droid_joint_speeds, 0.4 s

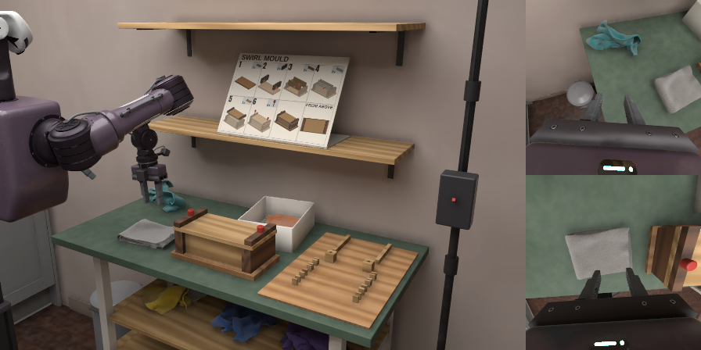R joints 108 15 -117 92 -72 15 -17, 489 -72 1008, 0 -9 -100, 4 -100 9, 46. L joints 111 77 -120 124 -42 -14 -74, 513 243 1045, 56 -26 -79, -40 -92 2, 39. Torso joints 807. Base. Camera -702 -1145 1588, 84 46 -30, 48 -88 0

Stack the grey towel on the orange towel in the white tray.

[-0.19, -0.50, -0.07, -0.39, 0.06, -0.01, 0.13, 0.58, -0.04, 0.46, -0.05, -0.11, 0.31, 0.28, -0.71, 0.64, -0.001, 0.000, 0.000, 0.000]
